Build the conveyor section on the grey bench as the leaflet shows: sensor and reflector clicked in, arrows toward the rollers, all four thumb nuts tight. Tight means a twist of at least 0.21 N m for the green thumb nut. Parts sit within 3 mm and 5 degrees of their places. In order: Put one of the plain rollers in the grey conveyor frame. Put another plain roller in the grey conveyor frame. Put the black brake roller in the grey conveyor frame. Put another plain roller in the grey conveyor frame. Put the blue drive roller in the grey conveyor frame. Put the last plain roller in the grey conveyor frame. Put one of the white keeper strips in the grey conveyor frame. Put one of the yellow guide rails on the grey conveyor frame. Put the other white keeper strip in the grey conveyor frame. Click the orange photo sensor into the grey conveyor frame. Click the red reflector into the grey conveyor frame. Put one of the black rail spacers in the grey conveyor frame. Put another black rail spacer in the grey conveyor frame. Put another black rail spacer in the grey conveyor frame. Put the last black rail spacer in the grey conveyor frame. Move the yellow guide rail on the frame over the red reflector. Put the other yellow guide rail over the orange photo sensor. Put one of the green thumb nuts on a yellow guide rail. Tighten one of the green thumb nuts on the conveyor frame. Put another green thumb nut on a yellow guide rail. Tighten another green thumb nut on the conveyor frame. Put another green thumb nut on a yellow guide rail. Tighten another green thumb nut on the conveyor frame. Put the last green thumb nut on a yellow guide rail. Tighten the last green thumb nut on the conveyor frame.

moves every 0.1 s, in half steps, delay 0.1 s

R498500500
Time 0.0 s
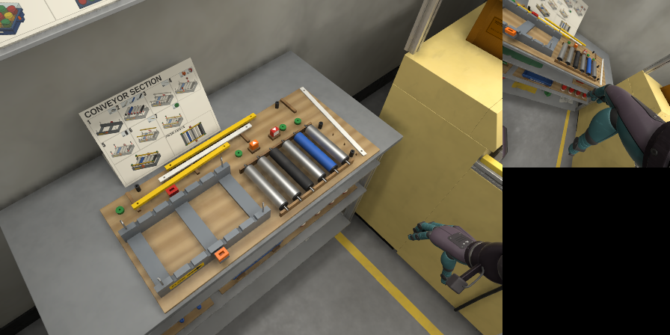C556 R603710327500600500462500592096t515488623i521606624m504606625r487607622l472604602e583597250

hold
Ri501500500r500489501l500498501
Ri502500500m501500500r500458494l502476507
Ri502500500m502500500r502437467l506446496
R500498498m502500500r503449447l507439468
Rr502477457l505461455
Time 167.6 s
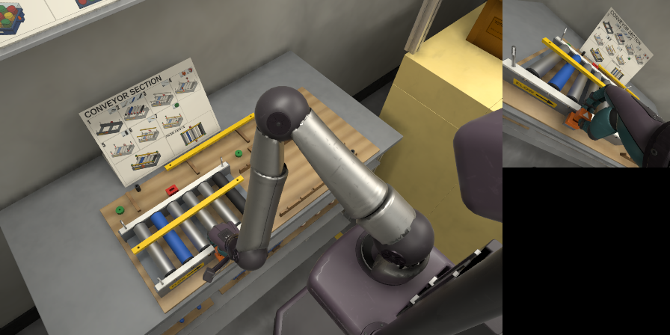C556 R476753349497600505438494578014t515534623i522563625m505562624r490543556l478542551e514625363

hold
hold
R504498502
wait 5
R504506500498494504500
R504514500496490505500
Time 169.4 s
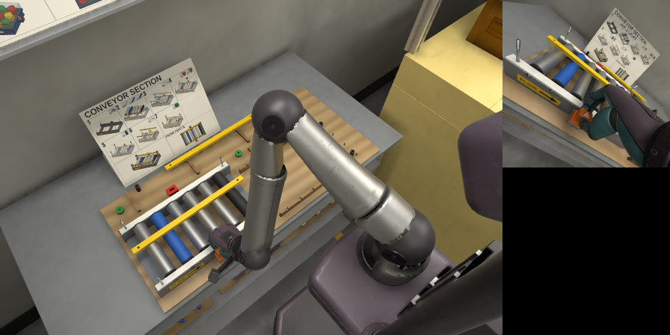C556 R476758349493600503435494576013t515534623i522563625m505562624r490543556l478542551e512630365

R504510502
R503500499
R501494498
R501492498
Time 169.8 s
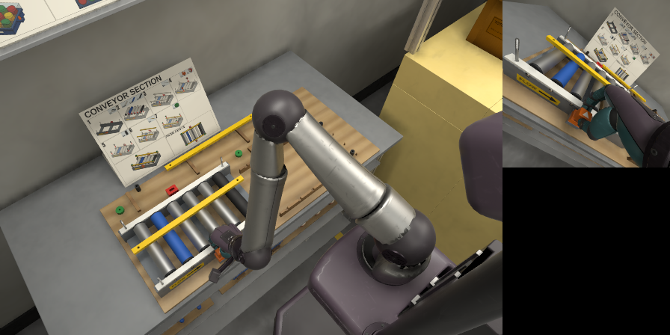C556 R476758349494600503435494576013t517534623i522563625m509562624r490543556l478542551e512630365

R501492498
hold
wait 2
R501496498t502520492i499490496m498490496
R501498498t501500500i500499500m500499500
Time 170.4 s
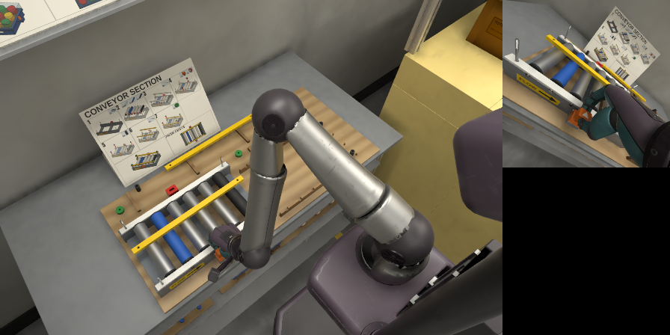C556 R476758349494600503435495576014t516534623i523563625m509562624r490543556l478542551e512629365

Rt500498500i500502500m500502500
Rt500496500i500504500m501504500
Ri500504500m501504500
hold
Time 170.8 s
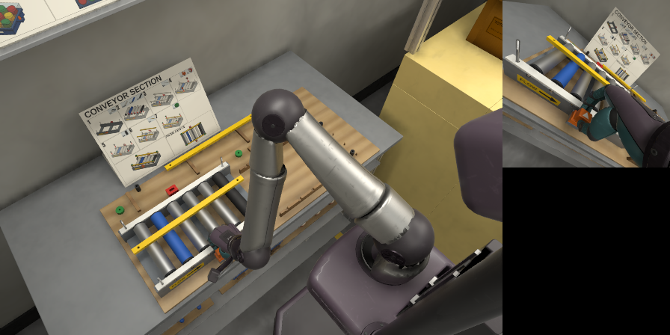C556 R476758349494600503435494576021t516530623i523566625m509565625r490543556l478542551e512629365

Rt500497500i500500501m499501500r500500503l500499502
Rt499497501m498500500r500499504l501498505
R504496500i501500500m498500500r500498507l500499504
R504478500m498501501
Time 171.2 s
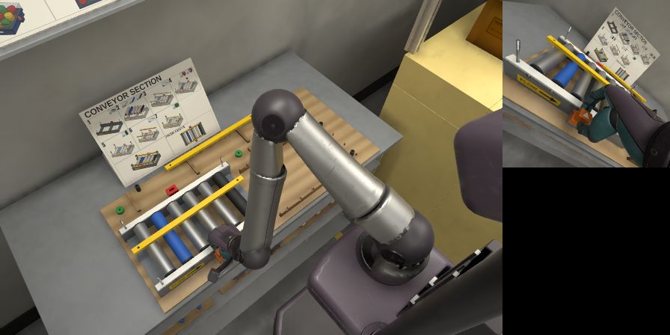C556 R476758349494600503435494576025t516527624i523567626m508567625r490542559l478540554e512629365

R504460502r500501503l500500502
R509448515r500500502
R515450535r500500502
R527460570l500500502e564454527
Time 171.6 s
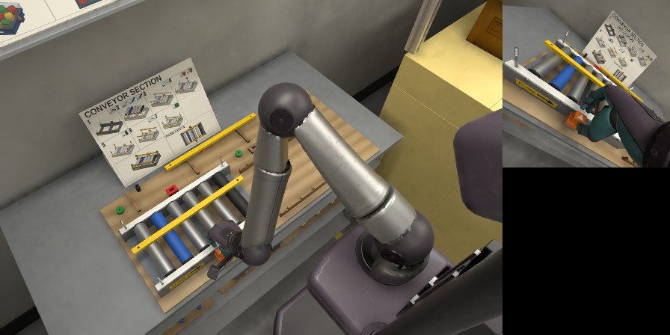C556 R476752350494600503435494576027t515526624i524567625m507568626r490541564l478540557e515624364

R537472601r500500502e573462542
R546482625501502498500r500499501e579470554
R550490635l501500501e580478556
R555498640e580488556
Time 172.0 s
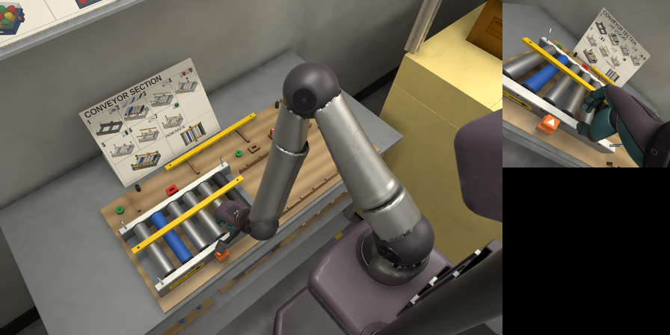C556 R482748366494600503436494576027t515526624i524568625m507568626r490540566l478540559e526617369

R555504640l501499501e579496558
R554506641502502501500
R554508641
R554510641
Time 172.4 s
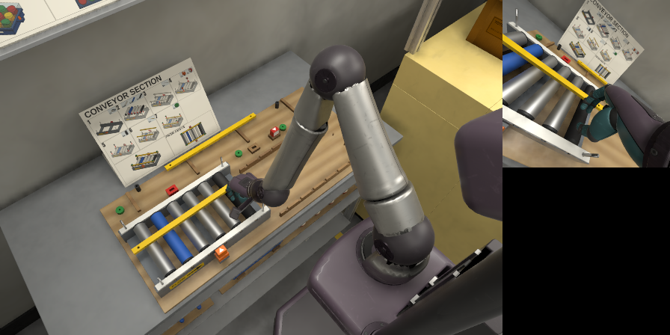C556 R489748388495600503436494577027t515526624i524568625m507568626r490540566l479539560e539616379

R556512642t500499500i500501500
R556514642
R554514641
R554516641501502498500e574532549
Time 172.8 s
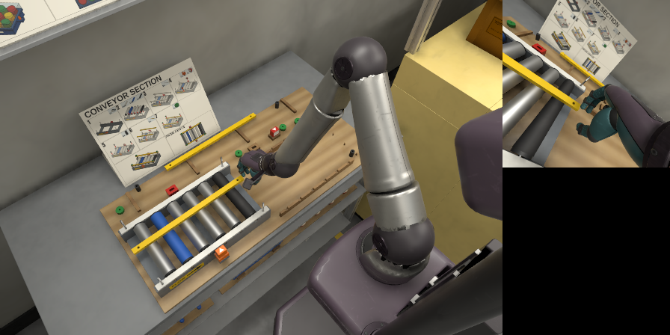C556 R497751411495600503436494577028t515525624i524568625m507568626r490540566l479539560e550618387

R554516641e572536549
R554516641e570542545
R553516639
R553516639
